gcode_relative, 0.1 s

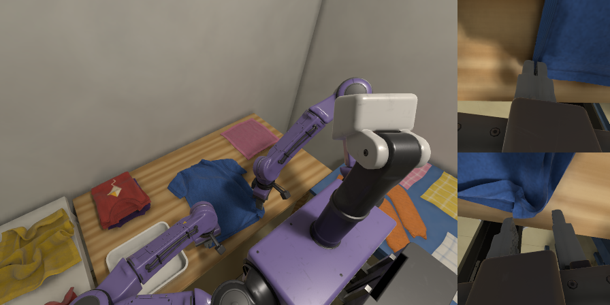R 303 -90 79, -5 -2 -100, 38 -93 0, 41. L 314 172 30, 0 0 -100, -17 -99 0, 2. Base. Camera 22 302 865, 54 -42 -73, -60 -80 1

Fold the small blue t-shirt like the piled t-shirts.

T1 G91 G1 X-1.4 Y-3.1 Z6.4 A0.0 B0.1 C-1.6 S41.5
T2 G91 G1 X0.0 Y0.0 Z0.0 A0.0 B0.0 C0.0 S5.4
